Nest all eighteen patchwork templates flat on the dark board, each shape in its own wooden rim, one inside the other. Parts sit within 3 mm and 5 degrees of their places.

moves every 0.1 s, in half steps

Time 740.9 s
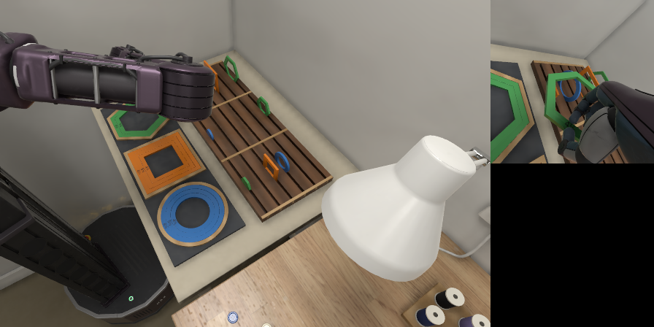C554 R430640412500600500536500593003t515528590i515548592m505538553r491535547l482535543e469575344

R391530488500464500500
R396542487500464500500e485552550
R407560490500464500500e481556544
R424574492499466502500e477558532
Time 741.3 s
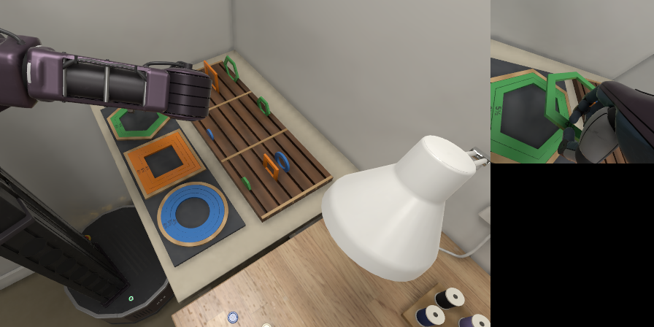C554 R411650410501600500512500599003t515528590i515548592m505538553r491535547l482535543e466586353

R449578493499470502500e482548514
R472568495502476501500e488532504
R488542498502486501500t502512494i503487491r500501500e494516500
R496518500500494500500e498508495
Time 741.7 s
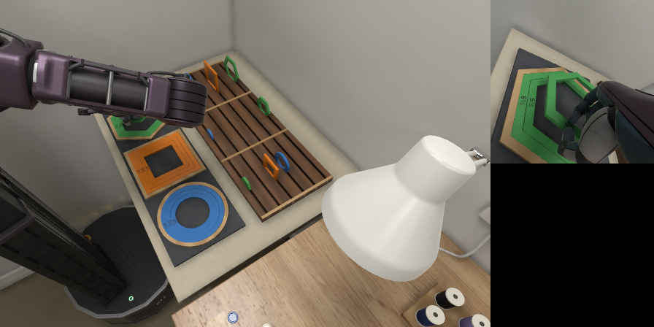C554 R406661409500600501498499600003t515528590i515548592m505538553r491536547l482535543e463593356

Re501500496
hold
hold
R500504500495496507500
